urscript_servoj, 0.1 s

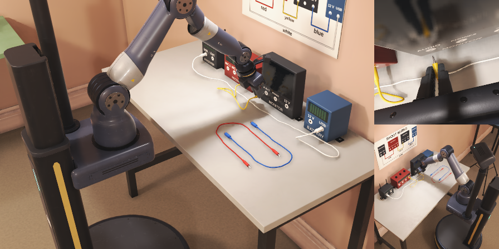R joints 2 51 80 3 24 -5, 654 -20 857, 42 0 -91, 1 -100 0, 8. Torso joints 495. Base. Camera -346 -1253 1797, 40 72 -56, 86 -51 -5
servoj([0.0419, 0.8919, 1.3909, 0.0505, 0.4221, -0.0958])
rq_move(236)
set_torso([0.495])
set_base([0.000, 0.000, 0.0000])

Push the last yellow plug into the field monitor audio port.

servoj([0.0413, 0.9053, 1.3659, 0.0488, 0.4338, -0.0937])
rq_move(254)
set_base([0.000, 0.000, -0.0002])
